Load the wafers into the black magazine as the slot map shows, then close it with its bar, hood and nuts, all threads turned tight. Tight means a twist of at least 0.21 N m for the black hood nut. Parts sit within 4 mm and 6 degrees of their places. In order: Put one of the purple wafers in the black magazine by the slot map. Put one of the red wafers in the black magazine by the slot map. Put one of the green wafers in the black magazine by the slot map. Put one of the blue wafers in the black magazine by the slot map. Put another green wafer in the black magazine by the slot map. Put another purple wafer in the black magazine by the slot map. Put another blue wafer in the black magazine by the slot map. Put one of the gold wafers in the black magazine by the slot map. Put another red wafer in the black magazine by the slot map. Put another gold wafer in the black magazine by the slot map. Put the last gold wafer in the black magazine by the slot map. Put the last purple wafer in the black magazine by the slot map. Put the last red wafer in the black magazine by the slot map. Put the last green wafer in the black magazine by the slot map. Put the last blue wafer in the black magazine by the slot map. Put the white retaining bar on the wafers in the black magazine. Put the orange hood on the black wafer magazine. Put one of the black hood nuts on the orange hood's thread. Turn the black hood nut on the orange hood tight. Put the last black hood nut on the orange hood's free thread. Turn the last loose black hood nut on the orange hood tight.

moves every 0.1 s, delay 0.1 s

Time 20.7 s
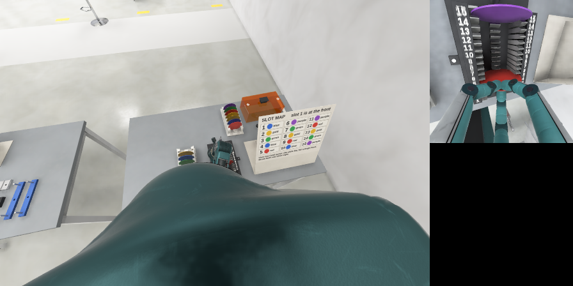C563 R511704322534594503589469467002t500491651i507504651m491505652e496647249

Rt500494501
Rt500499500i503501500m498501500
hold
R499492500
R498478500
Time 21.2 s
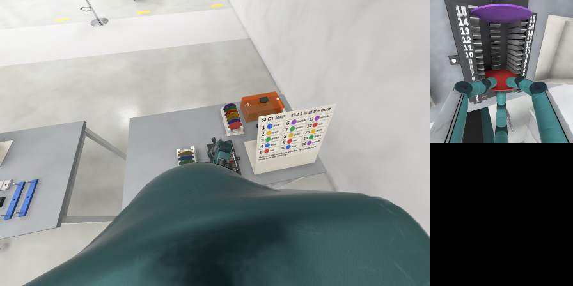C563 R511703322534594503589469467021t500481652i517510652m484509652e496647249

R486471501500500502500
R466474502500500506500
R449482502499500509500
R440491502499500511500
R436497502499500512500
